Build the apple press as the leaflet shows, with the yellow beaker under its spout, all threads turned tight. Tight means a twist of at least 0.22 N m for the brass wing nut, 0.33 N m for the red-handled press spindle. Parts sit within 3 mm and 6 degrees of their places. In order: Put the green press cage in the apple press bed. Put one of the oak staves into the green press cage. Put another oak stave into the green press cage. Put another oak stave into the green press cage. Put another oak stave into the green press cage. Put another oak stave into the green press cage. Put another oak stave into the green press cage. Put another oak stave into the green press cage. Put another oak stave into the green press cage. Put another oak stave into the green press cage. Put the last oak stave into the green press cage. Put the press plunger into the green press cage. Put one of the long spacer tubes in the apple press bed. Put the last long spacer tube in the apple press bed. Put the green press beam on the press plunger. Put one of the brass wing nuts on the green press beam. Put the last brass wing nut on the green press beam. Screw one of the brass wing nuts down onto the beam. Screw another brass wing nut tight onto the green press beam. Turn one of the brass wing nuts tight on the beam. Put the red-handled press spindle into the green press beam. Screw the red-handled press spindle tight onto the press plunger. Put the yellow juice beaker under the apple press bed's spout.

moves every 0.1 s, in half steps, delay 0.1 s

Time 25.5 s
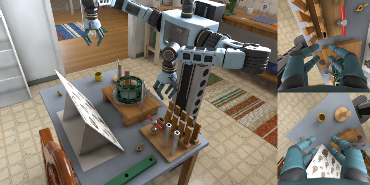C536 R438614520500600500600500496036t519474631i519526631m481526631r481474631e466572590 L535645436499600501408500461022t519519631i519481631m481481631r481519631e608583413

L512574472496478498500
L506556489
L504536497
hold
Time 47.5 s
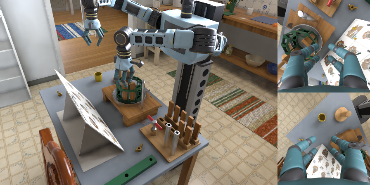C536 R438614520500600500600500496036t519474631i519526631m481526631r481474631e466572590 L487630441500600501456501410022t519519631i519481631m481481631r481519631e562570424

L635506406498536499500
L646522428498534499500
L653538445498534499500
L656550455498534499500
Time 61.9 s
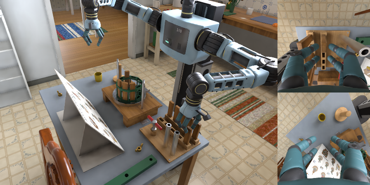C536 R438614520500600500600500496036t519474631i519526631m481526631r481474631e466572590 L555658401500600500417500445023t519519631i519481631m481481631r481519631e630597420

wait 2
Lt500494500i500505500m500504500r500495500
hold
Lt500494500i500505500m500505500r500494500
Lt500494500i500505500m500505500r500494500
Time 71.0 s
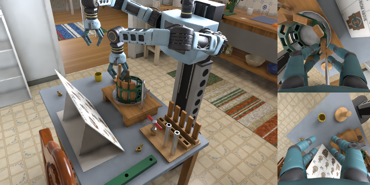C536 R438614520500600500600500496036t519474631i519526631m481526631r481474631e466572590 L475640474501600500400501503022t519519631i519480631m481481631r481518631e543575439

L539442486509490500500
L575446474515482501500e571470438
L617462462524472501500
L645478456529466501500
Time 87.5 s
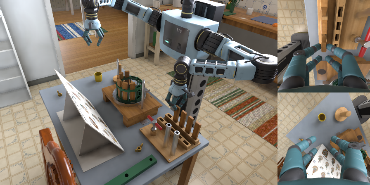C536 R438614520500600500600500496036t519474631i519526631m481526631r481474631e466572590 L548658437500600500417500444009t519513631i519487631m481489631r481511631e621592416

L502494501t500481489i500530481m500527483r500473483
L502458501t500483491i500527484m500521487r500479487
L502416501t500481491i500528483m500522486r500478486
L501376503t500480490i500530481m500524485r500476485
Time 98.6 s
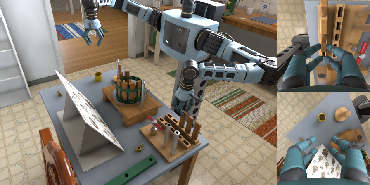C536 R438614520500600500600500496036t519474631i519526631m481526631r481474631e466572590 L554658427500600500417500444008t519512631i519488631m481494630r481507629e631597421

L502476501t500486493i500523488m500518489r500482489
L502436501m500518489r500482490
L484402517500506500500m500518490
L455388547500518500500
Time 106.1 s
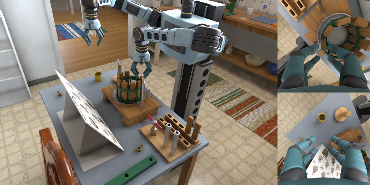C536 R438615520500600500600500496036t519474631i519526631m481526631r481474631e466572590 L506636473502600500400502502023t519519631i519481631m481482631r481519631e563569424

L607474394500466500500
L618496383500464500500
L621518381500462500500
L620534382500462500500
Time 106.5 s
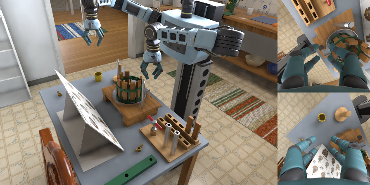C536 R438614520500600500600500496036t519474631i519526631m481526631r481474631e466572590 L520630459501600501401501487023t519519631i519481631m481482631r481519631e583570417

L619544384498462499500
L618550386498462499500
L618552386498462499500
L618554386498462499500
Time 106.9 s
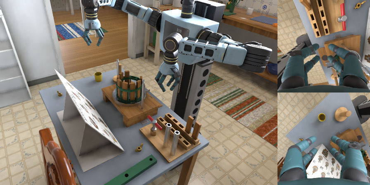C536 R438614520500600500600500496036t519474631i519526631m481526631r481474631e466572590 L537636441500600501405500468023t519519631i519481631m481482631r481519631e609582413

L618554386496462498500
L603562403496468498500
L577574430496476498500e573558550
L549580458e541538533
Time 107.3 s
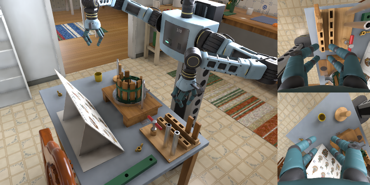C536 R438614520500600500600500496036t519474631i519526631m481526631r481474631e466572590 L555644423499600501413499450023t519519631i519481631m481482631r481519631e631597421

L526576480499492497500e520522517
L511558492
L505536498498498499500
hold
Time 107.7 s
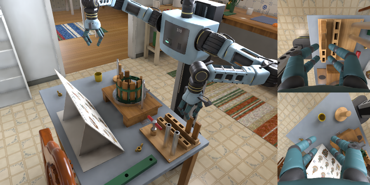C536 R438614520500600500600500496036t519474631i519526631m481526631r481474631e466572590 L561656418500600501417500445023t519519631i519481631m481482631r481519631e637602425

hold
hold
hold
hold
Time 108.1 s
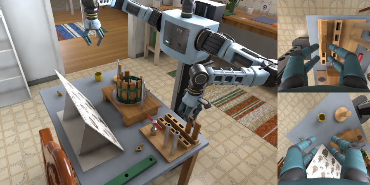C536 R438614520500600500600500496036t519474631i519526631m481526631r481474631e466572590 L561658418500600500417500444023t519519631i519481631m481482631r481519631e637602426

hold
L501498503
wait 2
Lt500496500i500504500m500504500r500495500
hold
Li500504500m500504500r500495500
Lt500496500i500504500m500504500r500495500
Li500504500m500504500r500495500
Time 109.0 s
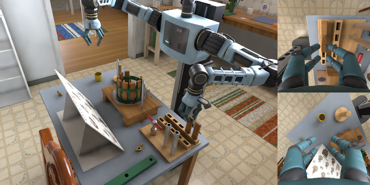C536 R438614520500600500600500496036t519474631i519526631m481526631r481474631e466572590 L561658418500600500417500444016t519516631i519484631m481485631r481514631e637602425

Lt500496500i500504500m500504500
Lt500496500i500504500m500503500
Lt500497499i500506498m500505498r500494497
Lt500489495i500518491m500517492r500482491
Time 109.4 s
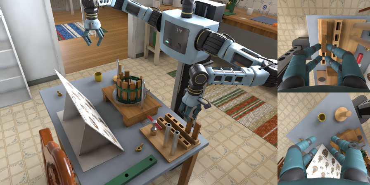C536 R438614520500600500600500496036t519474631i519526631m481526631r481474631e466572590 L561658418500600500417500444010t519513631i519487631m481489631r481510631e637602425

Lt500483490i500528483m500526484r500473483
L501476503t500485492i500525486m500521488r500479487
L501436503t500485493r500480489
L483404520i500525487m500520488r500480488
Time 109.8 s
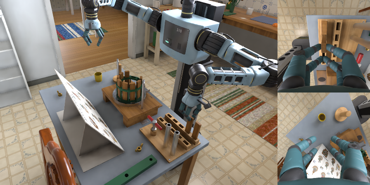C536 R438614520500600500600500496036t519474631i519526631m481526631r481474631e466572590 L561657418500600500417500444006t519511629i519489630m481494629r481504628e637602425

L452392554t500484492i500526485m500522487r500479487
L422394585i500526486
L403400607501500498500
L396406617e359384451
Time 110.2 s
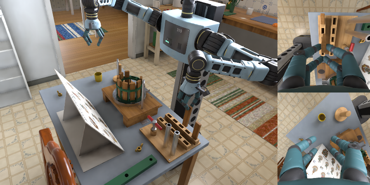C536 R438614520500600500600500496036t519474631i519526631m481526631r481474631e466572590 L555643423500600499417499444006t519511630i519489630m481494629r481504629e631597421

L393408622t500484493i500525486m500521488
L393408622503500499500
L393408622
L393410622503500499500
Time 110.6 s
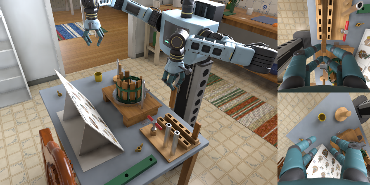C536 R438614520500600500600500496036t519474631i519526631m481526631r481474631e466572590 L539628440501600499417500444006t519511630i519489630m481494629r481504629e610579414

L392410624t500485493i500525487m500520488r500480488e350400546
L391410626e355408562
L391412626e359420575
L389426625e362436586
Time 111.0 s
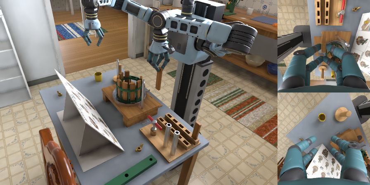C536 R438614520500600500600500496036t519474631i519526631m481526631r481474631e466572590 L522615458502600499417501444006t519511630i519489630m481494629r481504629e586563419

L389452627504500500500i500524487m500519489r500481489e366456592
L405492608
L436534575
L467562541
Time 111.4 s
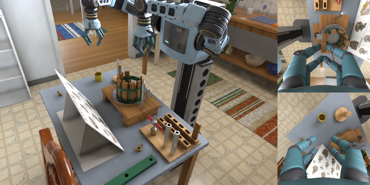C536 R438614520500600500600500496036t519474631i519526631m481526631r481474631e466572590 L505606476503600500417502444006t519511630i519489630m481494629r481504629e566555432

L489570517
L499560506t500486494i500523488
L502538501
hold
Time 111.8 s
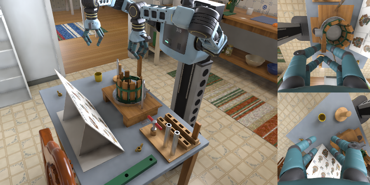C536 R438614520500600500600500496036t519474631i519526631m481526631r481474631e466572590 L500615481502600501417503444006t519511630i519489630m481494629r481504629e560557434

hold
hold
Lm500518490r500482490
hold
hold
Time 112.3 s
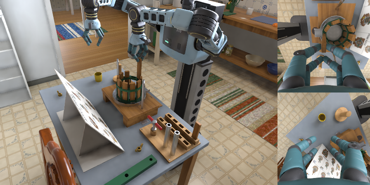C536 R438614520500600500600500496036t519474631i519526631m481526631r481474631e466572590 L500617481502600501417502444006t519511630i519489630m481494629r481504629e559558433

hold
hold
L504500497t500487494i500522488
hold
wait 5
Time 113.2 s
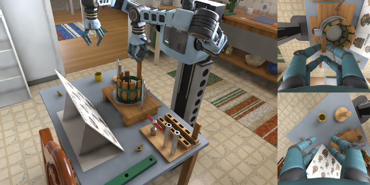C536 R438614520500600500600500496036t519474631i519526631m481526631r481474631e466572590 L500618481502600501417502444006t519511630i519489630m481494629r481504629e560558433

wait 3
L504500502499498502500
L504502500
L504506500
L503508499
L503512499
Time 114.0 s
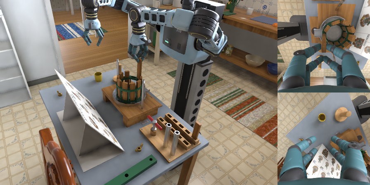C536 R438614520500600500600500496036t519474631i519526631m481526631r481474631e466572590 L500618481501600501418502443006t519511630i519489630m481494629r481504629e560558433

L502514501
hold
hold
hold
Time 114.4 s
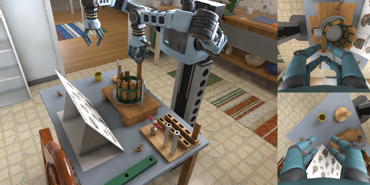C536 R438614520500600500600500496036t519474631i519526631m481526631r481474631e466572590 L500620481501600501418502443006t519511630i519489630m481494629r481504629e559559433

hold
L503514499
L503532499
L503552499
L503566499
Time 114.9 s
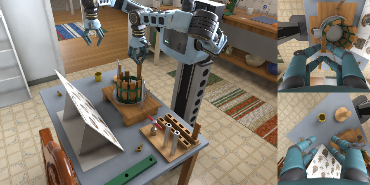C536 R438614520500600500600500496036t519474631i519526631m481526631r481474631e466572590 L500622481501600501418502443006t519511630i519489630m481494629r481504629e559559433

L504570500
L504566500
L504554500
L504544500
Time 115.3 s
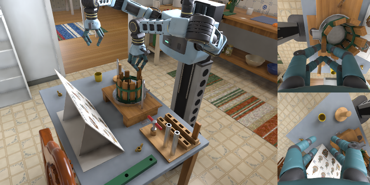C536 R438614520500600500600500496036t519474631i519526631m481526631r481474631e466572590 L500632481501600501418502443006t519511630i519489630m481494629r481504629e557563432

L503534499
L503526499
L503518499
hold
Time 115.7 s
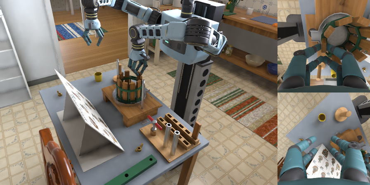C536 R438614520500600500600500496036t519474631i519526631m481526631r481474631e466572590 L500638481501600501418502443006t519511630i519489630m481494629r481504629e556565431

hold
hold
hold
Lt500493498i500512495m500509496r500491496
L503498499t501500500i500499500m500501500r500501500
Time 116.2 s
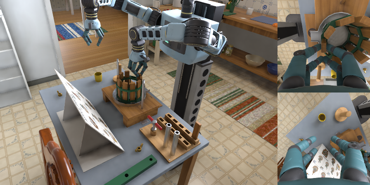C536 R438614520500600500600500496036t519474631i519526631m481526631r481474631e466572590 L500640481501600501418502443006t519511630i519489630m481494629r481504629e555566431

Lt500502500i500498500m500498500r500502500
Lt500504500i500496500m500496500r500504500
Lt500506500i500495500m500492500r500509500
Lt500507500i500494500m500491501r500510501
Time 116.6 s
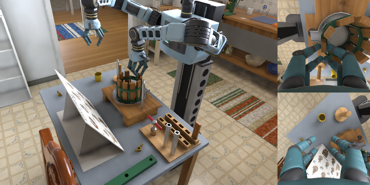C536 R438614520500600500600500496036t519474631i519526631m481526631r481474631e466572590 L500640481501600501418502443013t519514630i519486631m481491629r481508629e555566431

Lt500503500i500496500m500492501r500509501
Lm500495501r500506501
Lt500500501m500497501
Lr500502501
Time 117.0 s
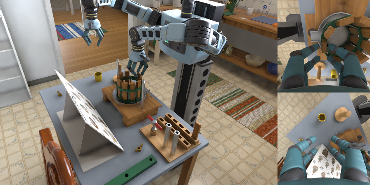C536 R438614520500600500600500496036t519474631i519526631m481526631r481474631e466572590 L500640481501600501418502443021t519519630i519481631m481483630r481517630e556566431

L503486499e502490505
L503462499
L518446482503500504500m500499500
L546444452508500506500
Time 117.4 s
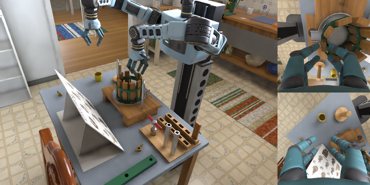C536 R438615520500600500600500496036t519474631i519526631m481526631r481474631e466572590 L501637481501600501417501444022t519519631i519481631m481482631r481519631e556564432

L578458416513500509500
L602480386519500512500
L618502370520500513500
L624518366522500514500
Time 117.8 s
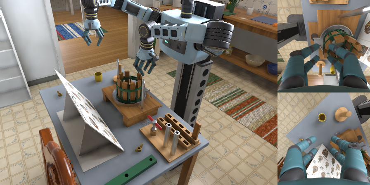C536 R438614520500600500600500496036t519474631i519526631m481526631r481474631e466572590 L511631469496600508418501443022t519519631i519481631m481481631r481519631e572565422

L627528365521502516500
L628532368522502514500
L628534368522500514500
L627536365520500513500
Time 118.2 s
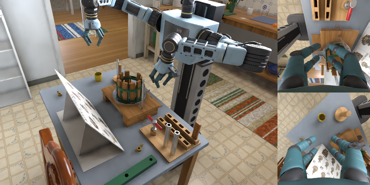C536 R438614520500600500600500496036t519474631i519526631m481526631r481474631e466572590 L530634448487597520417500444022t519519631i519481631m481481631r481519631e606580413

L627536365520500513500
L627536365520500513500e629604577
L627536365520500513500e601588575
L627536365522500514500
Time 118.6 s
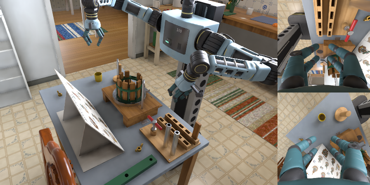C536 R438614520500600500600500496036t519474631i519526631m481526631r481474631e466572590 L549639428479593531417500444022t519519631i519481631m481481631r481519631e633598422

L613546383519502512500
L590562410515502510500
L560572441
L535574468
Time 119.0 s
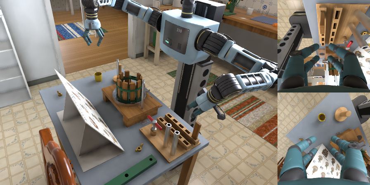C536 R438614520500600500600500496036t519474631i519526631m481526631r481474631e466572590 L565646411472587541417500444022t519519631i519481631m481481631r481519631e642607431

L516562486e503506504
hold
hold
hold
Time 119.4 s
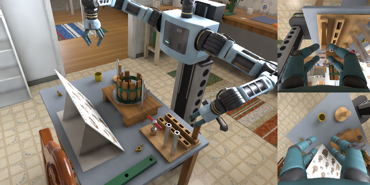C536 R438614520500600500600500496036t519474631i519526631m481526631r481474631e466572590 L568655408472587542417500444022t519519631i519481631m481481631r481519631e643608432

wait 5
L500498504
hold
hold
hold
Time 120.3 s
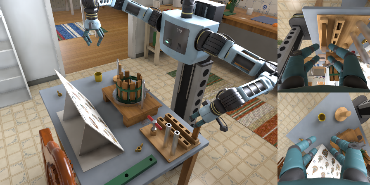C536 R438614520500600500600500496036t519474631i519526631m481526631r481474631e466572590 L568656408472587541417500444022t519519631i519481631m481481631r481519631e643608432

Lt500494500i500504500m500505500r500495500
hold
Lt500494500i500504500r500495500
Lt500494500i500504500m500505500r500495500
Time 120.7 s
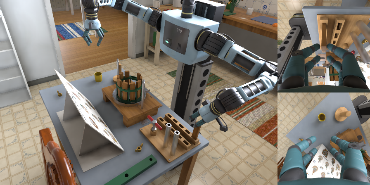C536 R438614520500600500600500496036t519474631i519526631m481526631r481474631e466572590 L568656408472587541417500444014t519514631i519484631m481484631r481515631e643608432

Li500504500m500505500r500495500
Li500504500
Lt500495498i500506498m500505498r500494498
Lt500489494i500516492m500514493r500485492
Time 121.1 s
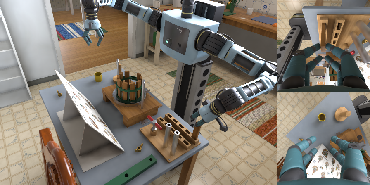C536 R438614520500600500600500496036t519474631i519526631m481526631r481474631e466572590 L568656408472587541417500444009t519511632i519486631m481489631r481510631e643608432

L499492502t500486493i500520490m500517491r500482490
L499458502t500490495i500516493m500511495r500489494
L494418508500498500500t500489495i500516493r500490495
L467398537500492500500
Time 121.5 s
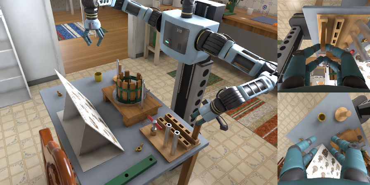C536 R438614519500600500600500496036t519474631i519526631m481526631r481474631e466572590 L567653408472587541417500444007t519510631i519487631m481494629r481505628e643608432

L434396574500484500500t500489496i500517493m500510495e485494485
L409406601500478500500
L397412615502474501500
L392416620502474501500
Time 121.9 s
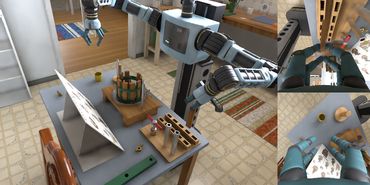C536 R438614520500600500600500496036t519474631i519526631m481526631r481474631e466572590 L558638417469587538422500438007t519509631i519487631m481494629r481505628e642607430

L391418621504472502500t500491496i500515494m500509496r500492496
L390418623504472502500i500514494m500508497r500493497
L390418623504472502500t500492496m500507497
L390418623504472502500t500492497i500513495m500506497r500494497
